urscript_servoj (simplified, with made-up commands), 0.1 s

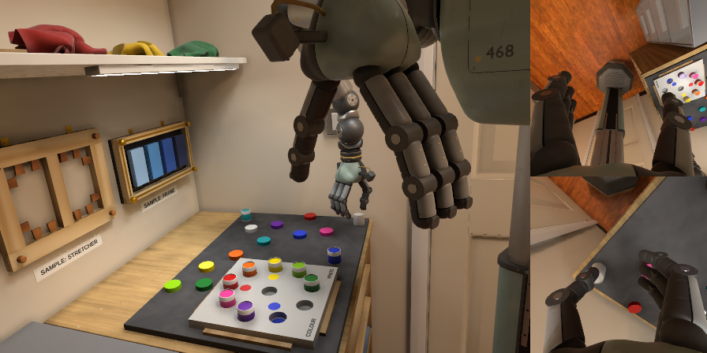R joints 1 107 -121 123 29 -11 83, -67 -505 954, 0 1 -100, 99 -16 0, 58, tips 0 -39 145, 23 37 146, 0 37 146, -23 37 146. L joints 125 6 -110 96 -70 33 -90, 485 -24 1264, 0 0 -100, 0 -100 0, 126, tips 0 76 145, 23 -74 147, 0 -74 147, -23 -74 147. Torso joints 920. Base. Camera 724 175 1357, -56 -79 -27, -80 60 -9
right: servoj([0.0151, 1.8675, -2.1076, 2.1399, 0.5049, -0.1964, 1.4477])
right: rq_move(137)
right: set_thumb([0.000, -0.039, 0.145])
right: set_index([0.023, 0.037, 0.146])
right: set_middle([0.000, 0.037, 0.146])
right: set_ring([-0.023, 0.037, 0.146])
left: servoj([2.1774, 0.1046, -1.9160, 1.6776, -1.2297, 0.5706, -1.5754])
left: rq_move(0)
left: set_thumb([0.000, 0.076, 0.145])
left: set_index([0.023, -0.074, 0.147])
left: set_middle([0.000, -0.074, 0.147])
left: set_ring([-0.023, -0.074, 0.147])
set_torso([0.920])
set_base([0.000, 0.000, 0.0000])

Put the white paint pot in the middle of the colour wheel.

right: servoj([-0.0033, 1.7927, -2.2154, 2.0273, 0.6339, -0.1388, 1.5069])
right: rq_move(135)
right: set_index([0.023, 0.038, 0.146])
right: set_ring([-0.023, 0.038, 0.146])
left: servoj([2.1771, 0.1040, -1.9166, 1.6766, -1.2298, 0.5707, -1.5761])
set_base([0.000, 0.000, 0.0002])
